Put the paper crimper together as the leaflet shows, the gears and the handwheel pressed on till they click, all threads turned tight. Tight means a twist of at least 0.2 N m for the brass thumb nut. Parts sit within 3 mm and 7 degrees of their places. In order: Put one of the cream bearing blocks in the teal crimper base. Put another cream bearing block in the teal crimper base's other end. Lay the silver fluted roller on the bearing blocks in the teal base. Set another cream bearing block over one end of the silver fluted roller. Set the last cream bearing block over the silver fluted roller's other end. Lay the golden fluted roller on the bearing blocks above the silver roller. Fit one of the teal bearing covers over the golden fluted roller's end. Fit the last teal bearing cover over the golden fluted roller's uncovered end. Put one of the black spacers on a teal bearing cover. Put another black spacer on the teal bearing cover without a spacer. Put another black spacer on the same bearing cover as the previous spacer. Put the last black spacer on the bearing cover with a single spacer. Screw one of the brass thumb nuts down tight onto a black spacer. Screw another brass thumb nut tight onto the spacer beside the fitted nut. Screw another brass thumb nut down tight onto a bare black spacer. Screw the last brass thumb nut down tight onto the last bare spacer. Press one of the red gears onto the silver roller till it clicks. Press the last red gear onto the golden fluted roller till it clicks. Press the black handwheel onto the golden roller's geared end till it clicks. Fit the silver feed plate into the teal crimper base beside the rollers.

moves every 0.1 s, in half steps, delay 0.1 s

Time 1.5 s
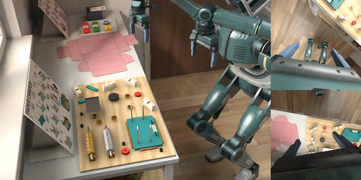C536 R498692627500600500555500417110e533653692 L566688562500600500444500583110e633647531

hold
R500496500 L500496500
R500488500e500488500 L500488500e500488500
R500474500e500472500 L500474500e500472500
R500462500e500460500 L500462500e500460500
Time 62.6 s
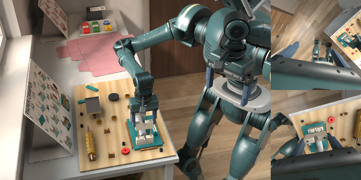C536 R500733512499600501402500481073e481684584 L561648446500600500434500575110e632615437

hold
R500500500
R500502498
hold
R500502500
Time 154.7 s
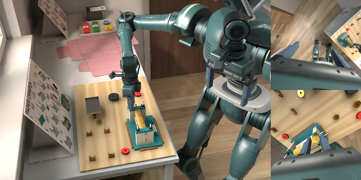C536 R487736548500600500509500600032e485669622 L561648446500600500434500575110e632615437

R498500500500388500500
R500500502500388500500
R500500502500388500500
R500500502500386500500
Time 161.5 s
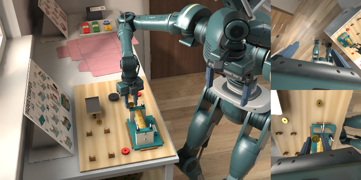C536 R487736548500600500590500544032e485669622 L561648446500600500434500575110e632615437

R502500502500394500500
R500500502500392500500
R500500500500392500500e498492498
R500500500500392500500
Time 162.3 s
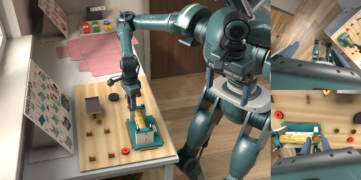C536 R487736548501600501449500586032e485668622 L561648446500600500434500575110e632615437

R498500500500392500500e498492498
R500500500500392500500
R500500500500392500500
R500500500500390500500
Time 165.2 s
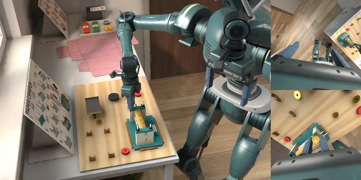C536 R487736548501600500537500593024e485668622 L561648446500600500434500575110e632615437

hold
R500500500500506500500
R500500500500500500500
hold
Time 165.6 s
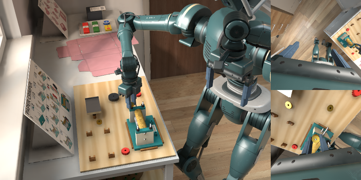C536 R487736548500600500560500580024e485669622 L561648446500600500434500575110e632615437

hold
hold
hold
R500500500500500500512
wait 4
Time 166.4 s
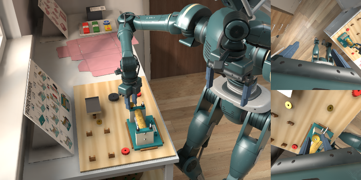C536 R487736548500600500560500580036e485669622 L561648446500600500434500575110e632615437

hold
R500478502500494500500
R499456508500488500504
R497452526500478500500
R497464547500470500500
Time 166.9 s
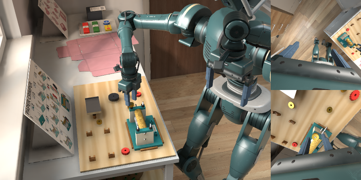C536 R487731549500600500556500583040e486667623 L561648446500600500434500575110e632615437

R497484563500466500500
R493506569500464500500
R493524569500462500500
R495534563500464500500
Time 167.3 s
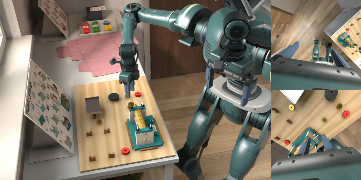C536 R486729562500600500533500594040e492663635 L561648446500600500434500575110e632615437

R496544555500464500500
R497554547502464500500
R496562537502464500500
R497566524500466500500
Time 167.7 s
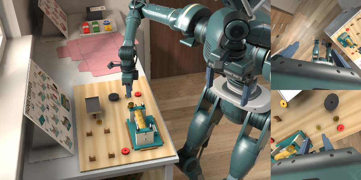C536 R485737572501600500510500600040e499660642 L561648446500600500434500575110e632615437

R497562514500470500500
R501552508500474500500
R500534502500486500500
R500518500
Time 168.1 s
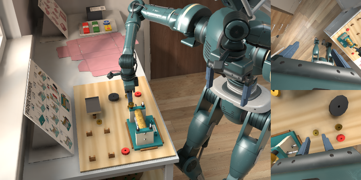C536 R484751576501600501486499599040e498662642 L561648446500600500434500575110e632615437

R500506500500500500500
hold
R500500500
hold
R500504500
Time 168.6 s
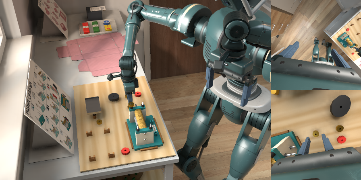C536 R484752576501600501485500599040e498663641 L561648446500600500434500575110e632615437

R500520500
R502538500
R502544500
R500538500
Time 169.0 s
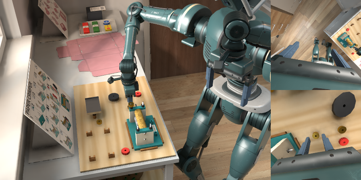C536 R485758576501600501485499599040e497664640 L561648446500600500434500575110e632615437

R498524500
R500512500
hold
hold
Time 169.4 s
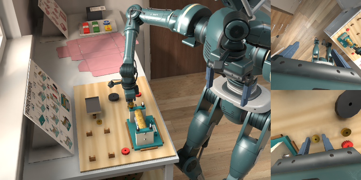C536 R485762576501600501485500599040e495666638 L561648446500600500434500575110e632615437

R500500500500500500473
hold
hold
hold
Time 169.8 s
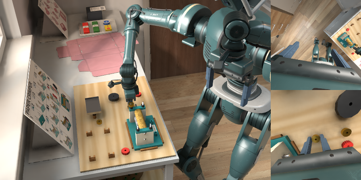C536 R485762576501600501485500599030e495667638 L561648446500600500434500575110e632615437

hold
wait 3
R500472500
R500444500500496500500
R505420493500478500500
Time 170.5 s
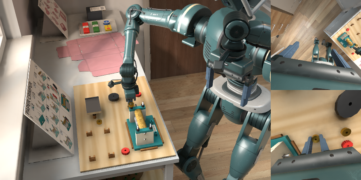C536 R485761576501600501485499599024e496666639 L561648446500600500434500575110e632615437

R510412483500456500500
R521414466500436500500
R531424449500426500500
R539436434500422500500
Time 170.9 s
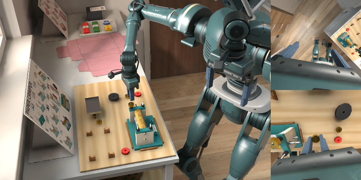C536 R487743573500600501458500591024e498661642 L561648446500600500434500575110e632615437

R545446427502422498500e454512446
R545458427502424498500e451514435
R539470434500434500500
R531490452500454500500
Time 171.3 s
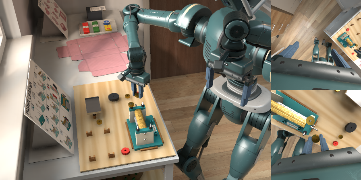C536 R496731558500600502416500554024e490664631 L561648446500600500434500575110e632615437

R517506472500474500500
R509510487
hold
hold
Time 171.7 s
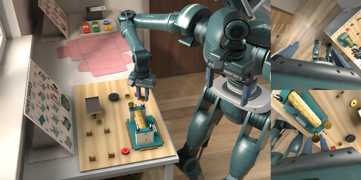C536 R500731551500600502405500532024e486667623 L561648446500600500434500575110e632615437

hold
R498502500
R498506500
R498510502
R500512502
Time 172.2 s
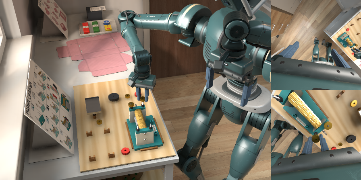C536 R500731551500600502406500533024e486667623 L561648446500600500434500575110e632615437

R500512500
R500512500
R500512500
R500512500
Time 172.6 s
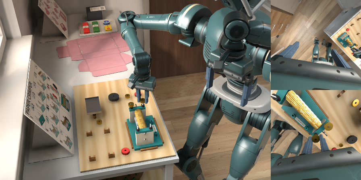C536 R500734551500600502406500533024e486668623 L561648446500600500434500575110e632615437

R500508500
R500504500
hold
hold
R500502500498542500500
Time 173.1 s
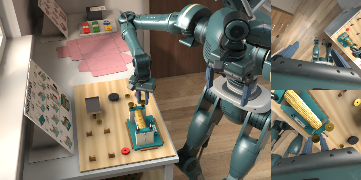C536 R500735551500600502406500533024e486669623 L561648446500600500434500575110e632615437

R502502500498584500500
R502502500500602500500
R502502498500604498500
R500502498500606498500
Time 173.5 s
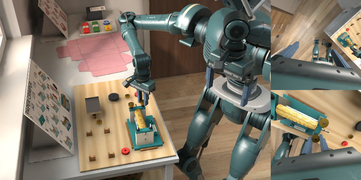C536 R500735551501600501431500572024e486669624 L561648446500600500434500575110e632615437

R500502498500606498500
R500500498500604500500e500498498
R500500498500606500500
R500500498500604500500
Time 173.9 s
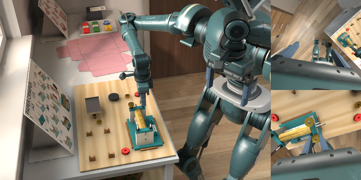C536 R500736551501600500500500600024e486670624 L561648446500600500434500575110e632615437

R500500498500604500500
R500500498500604500500
R500500498500598500500
R500500500500564500500
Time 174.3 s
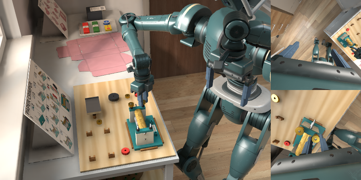C536 R500736550501600499569500572024e487671624 L561648446500600500434500575110e632615437

R500500500
hold
R500500500500500500500
R500500500500500500510
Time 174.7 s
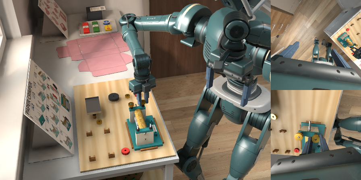C536 R500736550500600499586500550024e487672624 L561648446500600500434500575110e632615437

R500500500500500500508
hold
hold
R500502500500492500500
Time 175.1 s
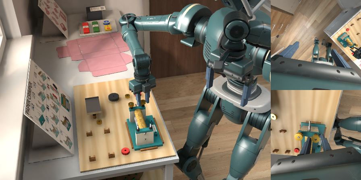C536 R500736550500600499587500550032e487672624 L561648446500600500434500575110e632615437

R500500500500454500500
R500500502500414500500e498490496
R500498502500392500500
R500500500500388500500
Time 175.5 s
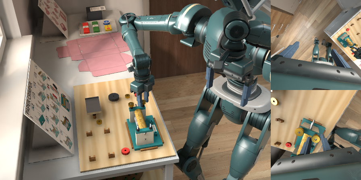C536 R500736550501600500559500581032e487671624 L561648446500600500434500575110e632615437

R500500500500388500500
R500500502500386500500
R500500502500388500500
R500500502500388500500
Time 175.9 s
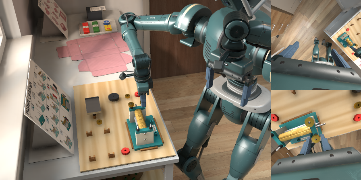C536 R500736551501600500480500598032e486670624 L561648446500600500434500575110e632615437

R500500500498388500500e498490498
R500500500498386500500
R498500500500388502500
R498500502500388502500
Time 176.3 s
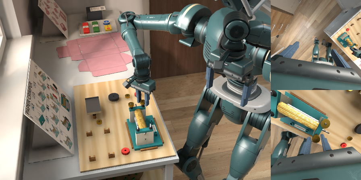C536 R500736551501600500421501561032e486669623 L561648446500600500434500575110e632615437

R498500500500388500500
R498500500500388500500
R500500500500386500500
R500500500500388500500e498490498
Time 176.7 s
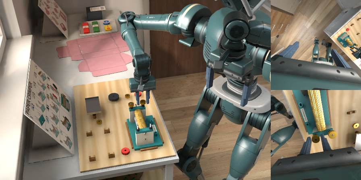C536 R500736551500600501404500473032e486669623 L561648446500600500434500575110e632615437

R500500500500388500500
R498500498500388500500
R500500500500386500500
R500500500500388500500
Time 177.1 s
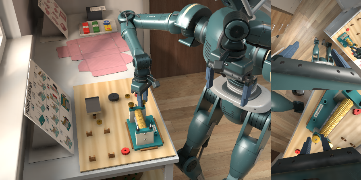C536 R500736551499600501445500416032e486667623 L561648446500600500434500575110e632615437

R500500498500388500500
R500500498500386500500
R500500498500386500500e498492496
R500500500500388500500
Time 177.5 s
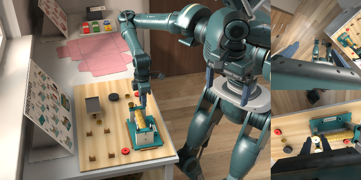C536 R500736551499600500534500406032e486667623 L561648446500600500434500575110e632615437

R500500500500388500500
R500500500500388500500
R500500500500388500500
R502500500500394500500
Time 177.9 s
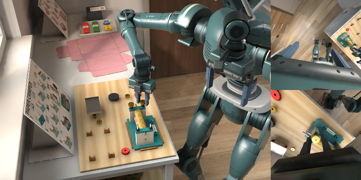C536 R500736550500600499592500461032e485666623 L561648446500600500434500575110e632615437

R502500500500432500500e498492496
hold
R500500500500496500500
R500500500
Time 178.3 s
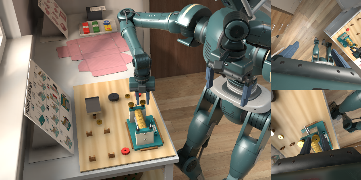C536 R500736550500600499600500500032e485665623 L561648446500600500434500575110e632615437

hold
R500500500500500500481
R500500500
R500500500500508500500
R498500500500546500500
R498500500500588500500
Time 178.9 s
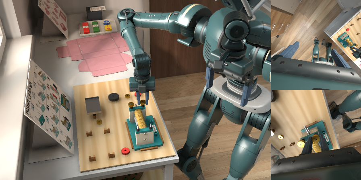C536 R500736550500600499600500498024e485665623 L561648446500600500434500575110e632615437

R498500500500610500500
R498500500500614500500
R500500502500612500500
R500500502500614500500
